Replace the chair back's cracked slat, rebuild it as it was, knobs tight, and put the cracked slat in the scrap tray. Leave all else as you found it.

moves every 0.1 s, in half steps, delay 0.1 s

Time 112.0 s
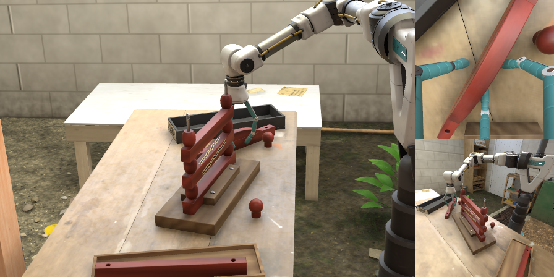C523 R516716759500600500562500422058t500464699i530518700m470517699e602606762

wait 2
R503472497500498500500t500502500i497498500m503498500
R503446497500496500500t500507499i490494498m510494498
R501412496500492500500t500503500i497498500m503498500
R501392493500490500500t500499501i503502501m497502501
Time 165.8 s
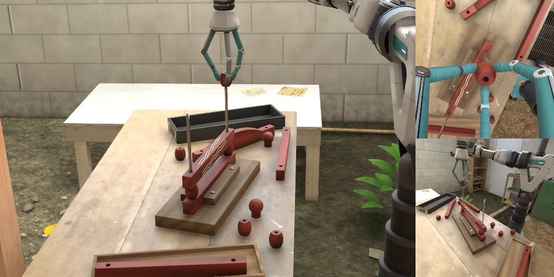C523 R508642709500600500594500465028t500480697i518511699m483511699e584589757

R522430527
R541478551
R552526571
R557568578
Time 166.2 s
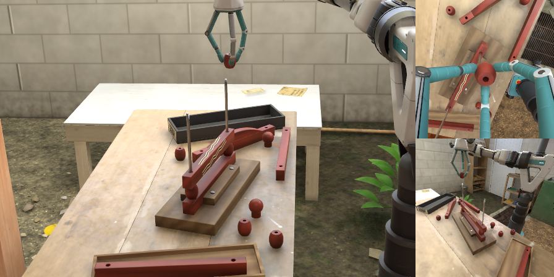C523 R511632713499600500594500465028t500480697i518511699m483511699e587587758

R555590574
R549602563
R543608555
R536614544
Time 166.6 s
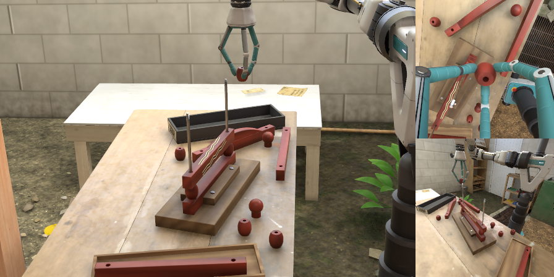C523 R522649728500600500594500465028t500480697i518511699m483511699e603596762

R528620535
R522624527t500534487i455470473m546474474
R520626523
R519626521
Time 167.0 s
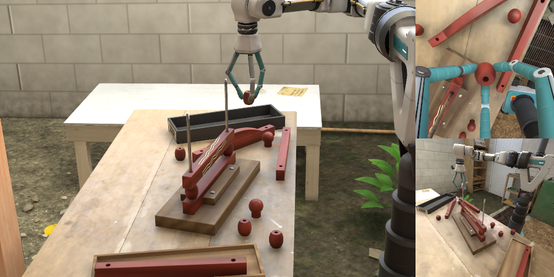C523 R526671735500600500594500465028t500480697i518511699m483511699e613600763

R517626520
R517626520
R516622519
R514610515
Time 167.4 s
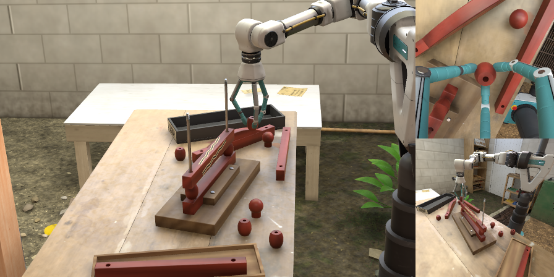C523 R529694738500600500594500465028t500480697i519511699m483511699e616602763

R511594509
R507576504
R506562500
R503544500
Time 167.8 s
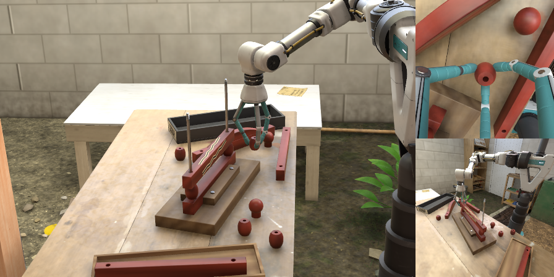C523 R531711740500600500594500465028t500480697i519511699m483511699e613603763

R503530497t500526491i464477482m536480482
R501516498t500509498i487492496m513493496
Rt500499500i501500500m499500500
Rt500499500i501501500m499501500
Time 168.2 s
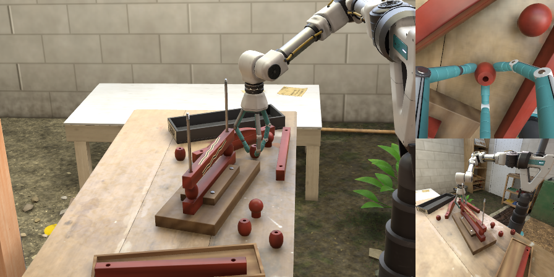C523 R531717741500600500594500465030t500479698i519511699m483511699e611603763

Rt500499500i501501500m499501500
Rt500499500i501501500m499501500
Rt500494500i505503500m494503500
Rt500492501i505503500m493503500
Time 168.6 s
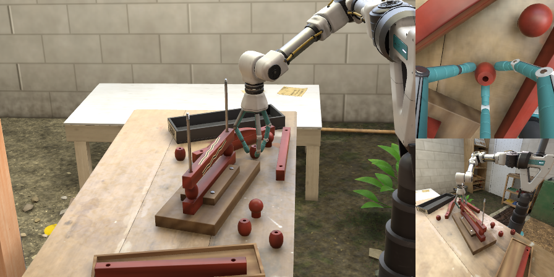C523 R531717741500600500594500465035t500476698i522513700m480513699e611603763

Rt500494501i504502500
Rt500498501
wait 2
R500474497t500494500i505503500m495503500
R500446497t500489500i510505500m491505500
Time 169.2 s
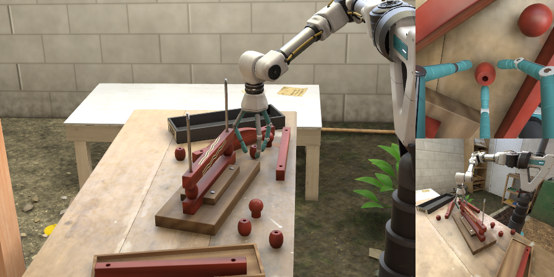C523 R531717741500600500594500465048t500470699i526515700m474516700e611603763

R500412494
R501390493
R498376487m498501500
R496372483
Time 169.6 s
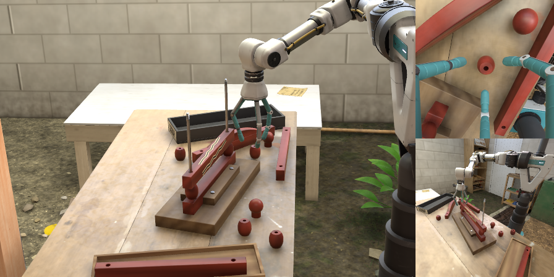C523 R530704740499600500594501465069t500459699i536520700m465520699e615602763

R493370481
R491370479
R493370478
R491370477
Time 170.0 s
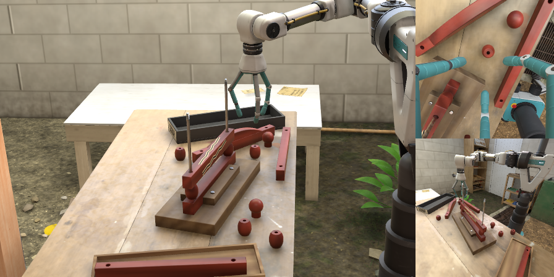C523 R529685738499600500594501465070t500459699i536520700m465521699e618600763

R491368477
R491370477
R489372472
R486376464
